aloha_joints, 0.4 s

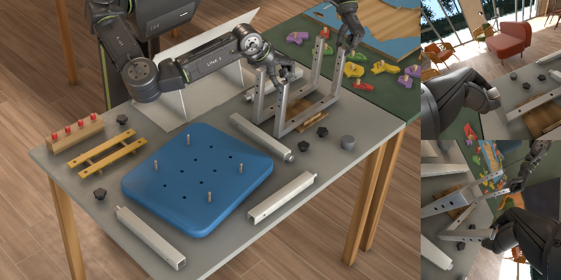R joints 74 20 -68 95 68 -63 -27, 548 63 198, 42 0 -91, 1 100 0, 8, tips 13 24 104, 13 52 105, 5 37 54, -8 34 49, -18 34 44. L joints 117 75 -123 99 104 -39 26, 551 334 199, 0 -42 -91, -100 0 0, 8, tips 13 -23 105, 13 -51 106, 6 -37 54, -8 -35 48, -18 -33 44. Torso joints 620. Base. Camera 1412 -1036 1203, -55 52 -66, 68 73 1
[2.035, 1.301, -2.144, 1.726, 1.813, -0.673, 0.452, 0.10, 0.013, -0.023, 0.105, 0.013, -0.051, 0.106, 0.006, -0.037, 0.054, -0.008, -0.035, 0.048, -0.018, -0.033, 0.044, 1.290, 0.350, -1.194, 1.661, 1.185, -1.107, -0.472, 0.10, 0.013, 0.024, 0.104, 0.013, 0.052, 0.105, 0.005, 0.037, 0.054, -0.008, 0.034, 0.049, -0.018, 0.034, 0.044, 0.620, 0.000, 0.000, 0.000]

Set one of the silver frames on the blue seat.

[2.091, 1.305, -2.090, 1.721, 1.828, -0.779, 0.468, 0.00, 0.016, -0.053, 0.092, 0.019, -0.022, 0.091, 0.006, -0.038, 0.053, -0.008, -0.035, 0.047, -0.018, -0.034, 0.043, 1.358, 0.331, -1.157, 1.643, 1.244, -1.176, -0.468, 0.00, 0.016, 0.051, 0.092, 0.019, 0.024, 0.091, 0.005, 0.038, 0.052, -0.008, 0.035, 0.048, -0.018, 0.035, 0.043, 0.620, 0.000, 0.000, 0.000]
